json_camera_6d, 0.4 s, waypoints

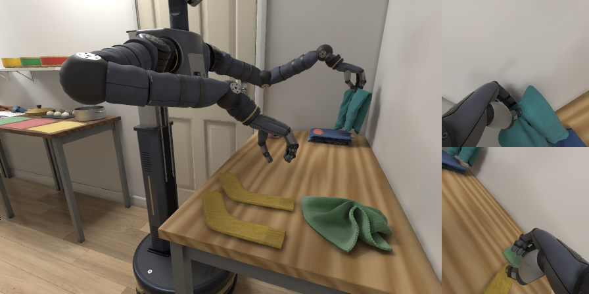R 160 27 683, 19 93 31, 98 -17 -9, 30, tips 15 24 124, 21 69 125, 4 69 125, -13 70 122, -28 71 109. L 608 -256 1099, 25 94 22, -88 13 45, 0, tips 18 -46 122, 16 -60 126, 4 -53 125, -13 -49 121, -27 -51 109. Base. Camera 1172, -2 -95 -32
{"right": {"position": [0.160, 0.027, 0.683], "rotation": [0.035, -0.321, 0.946, 0.981, -0.171, -0.095], "gripper": 0.030, "thumb": [0.015, 0.024, 0.124], "index": [0.021, 0.069, 0.125], "middle": [0.004, 0.069, 0.125], "ring": [-0.013, 0.070, 0.122], "little": [-0.028, 0.071, 0.109]}, "left": {"position": [0.608, -0.256, 1.099], "rotation": [-0.397, 0.305, -0.866, -0.882, 0.133, 0.452], "gripper": 0.000, "thumb": [0.018, -0.046, 0.122], "index": [0.016, -0.060, 0.126], "middle": [0.004, -0.053, 0.125], "ring": [-0.013, -0.049, 0.121], "little": [-0.027, -0.051, 0.109]}, "base": [0.000, 0.000, 0.000]}

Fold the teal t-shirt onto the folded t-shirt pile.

{"right": {"position": [0.159, 0.027, 0.683], "rotation": [0.035, -0.322, 0.946, 0.981, -0.171, -0.095], "gripper": 0.030, "thumb": [0.015, 0.025, 0.124], "index": [0.021, 0.069, 0.125], "middle": [0.004, 0.069, 0.125], "ring": [-0.013, 0.069, 0.122], "little": [-0.028, 0.072, 0.109]}, "left": {"position": [0.611, -0.258, 1.101], "rotation": [-0.373, 0.309, -0.875, -0.890, 0.149, 0.431], "gripper": 0.000, "thumb": [0.019, -0.069, 0.109], "index": [0.020, -0.037, 0.117], "middle": [0.005, -0.044, 0.120], "ring": [-0.013, -0.049, 0.121], "little": [-0.027, -0.051, 0.109]}, "base": [0.000, 0.000, 0.000]}
